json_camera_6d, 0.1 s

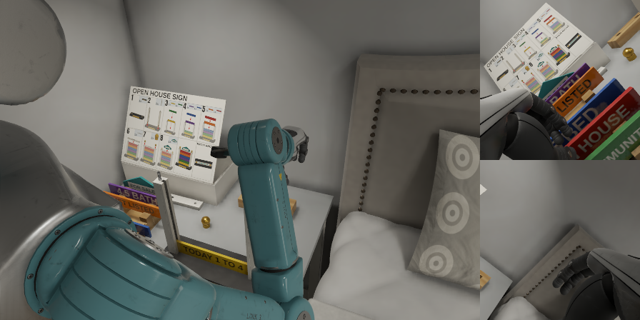R 105 16 745, 22 63 75, 47 -74 48, 49, tips 15 15 124, 24 78 125, 7 78 126. L -443 211 1162, 19 62 76, -39 76 -52, 13, tips 15 -33 124, 24 -61 125, 7 -61 125. Base. Camera 1613, -6 -83 -55
{"right": {"position": [0.105, 0.016, 0.745], "rotation": [-0.851, -0.247, 0.463, 0.475, -0.739, 0.478], "gripper": 0.049, "thumb": [0.015, 0.015, 0.124], "index": [0.024, 0.078, 0.125], "middle": [0.007, 0.078, 0.126]}, "left": {"position": [-0.443, 0.211, 1.162], "rotation": [0.901, 0.199, -0.386, -0.391, 0.760, -0.520], "gripper": 0.013, "thumb": [0.015, -0.033, 0.124], "index": [0.024, -0.061, 0.125], "middle": [0.007, -0.061, 0.125]}, "base": [0.000, 0.000, 0.000]}

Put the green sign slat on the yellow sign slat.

{"right": {"position": [0.105, 0.016, 0.745], "rotation": [-0.851, -0.247, 0.463, 0.475, -0.740, 0.477], "gripper": 0.049, "thumb": [0.015, 0.015, 0.124], "index": [0.023, 0.079, 0.125], "middle": [0.007, 0.079, 0.126]}, "left": {"position": [-0.443, 0.234, 1.177], "rotation": [0.904, 0.196, -0.379, -0.382, 0.767, -0.515], "gripper": 0.012, "thumb": [0.015, -0.033, 0.124], "index": [0.024, -0.061, 0.125], "middle": [0.007, -0.060, 0.125]}, "base": [0.000, 0.000, 0.000]}
